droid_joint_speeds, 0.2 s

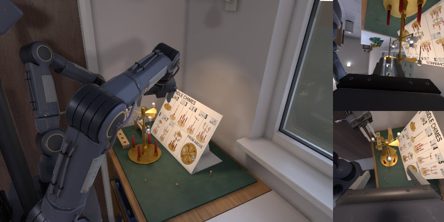R joints -24 24 16 70 1 78 -48, 440 50 376, 5 52 -85, 100 -9 0, 110. L joints 15 2 -24 112 50 81 56, 380 259 261, 38 -84 -39, 91 42 0, 27. Torso joints 498. Base. Camera 133 -667 717, 40 80 -44, 90 -44 2

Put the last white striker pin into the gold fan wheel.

[0.00, 0.00, 0.00, 0.00, 0.00, 0.00, 0.00, 0.00, 0.00, 0.00, 0.00, 0.00, 0.00, 0.00, 0.00, 0.75, 0.000, 0.000, 0.000, 0.00]
